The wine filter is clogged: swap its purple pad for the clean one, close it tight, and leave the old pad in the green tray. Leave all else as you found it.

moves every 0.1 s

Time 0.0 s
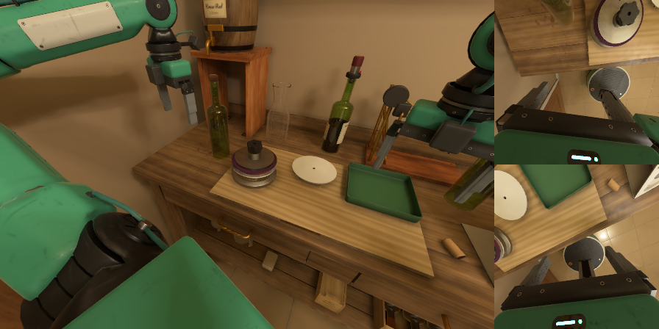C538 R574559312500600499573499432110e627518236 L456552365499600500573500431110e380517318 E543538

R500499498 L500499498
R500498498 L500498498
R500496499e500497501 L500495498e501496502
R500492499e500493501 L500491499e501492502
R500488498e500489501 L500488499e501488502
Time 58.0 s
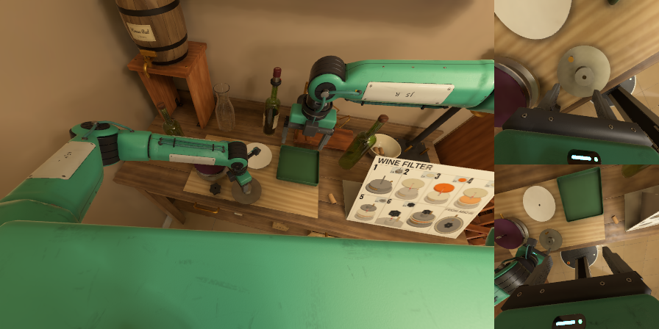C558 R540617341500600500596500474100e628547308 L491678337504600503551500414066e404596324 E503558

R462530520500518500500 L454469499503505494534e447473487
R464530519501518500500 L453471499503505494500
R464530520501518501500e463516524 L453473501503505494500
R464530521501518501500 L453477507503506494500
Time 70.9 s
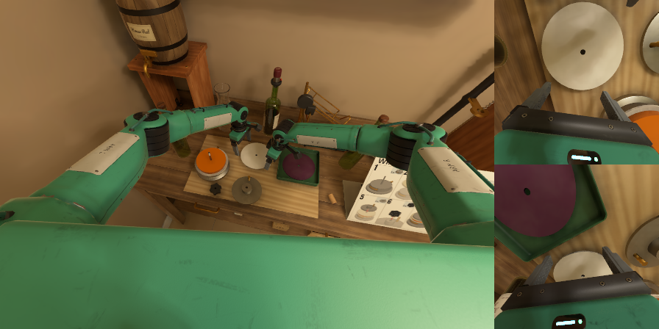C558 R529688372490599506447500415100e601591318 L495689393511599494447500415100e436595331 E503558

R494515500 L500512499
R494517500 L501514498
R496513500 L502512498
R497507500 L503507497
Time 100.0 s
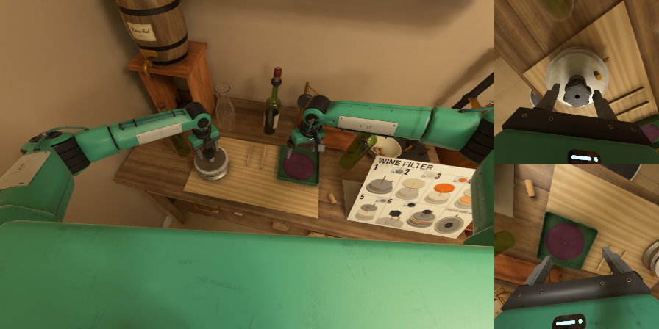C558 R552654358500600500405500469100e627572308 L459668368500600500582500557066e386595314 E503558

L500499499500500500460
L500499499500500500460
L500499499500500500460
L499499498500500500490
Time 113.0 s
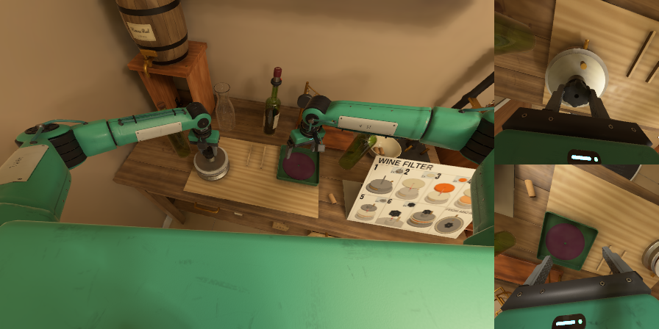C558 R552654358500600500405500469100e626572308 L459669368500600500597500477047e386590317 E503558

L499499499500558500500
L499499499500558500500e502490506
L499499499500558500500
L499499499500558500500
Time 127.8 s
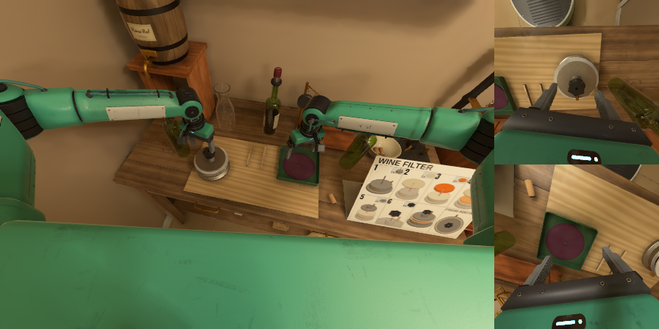C558 R552654358500600500405500469100e627572308 L457647359500600500409500542075e378565318 E503558

L495479479
L498489488
hold
hold
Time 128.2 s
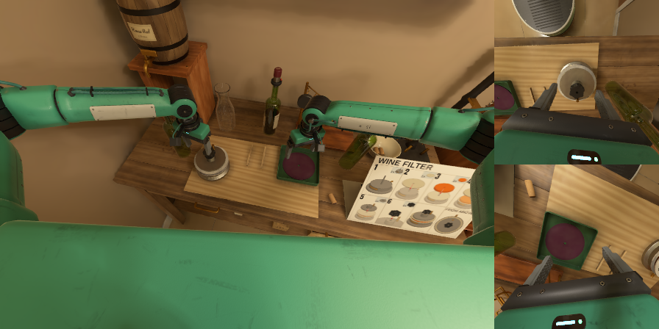C558 R552654358500600500405500469100e627572309 L456642354500600500409500542075e375562316 E503558

hold
hold
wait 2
L500500498
hold
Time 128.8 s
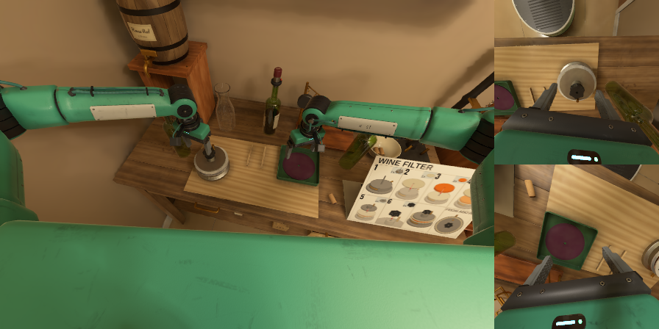C558 R552654358500600500405500469100e627572308 L456642354500600500409500542075e375562316 E503558

hold
hold
hold
hold
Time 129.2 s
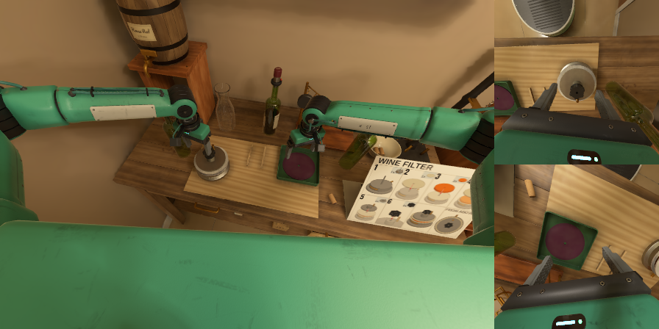C558 R552654358500600500405500469100e627572308 L456642354500600500409500542075e375562316 E503558

hold
hold
hold
hold
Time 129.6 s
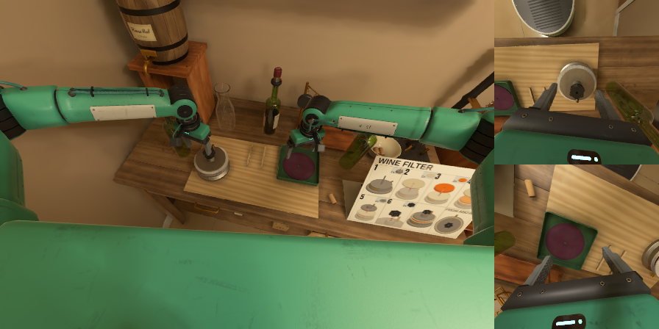C558 R552654358500600500405500469100e627572308 L456642354500600500409500542075e375562316 E503558

done
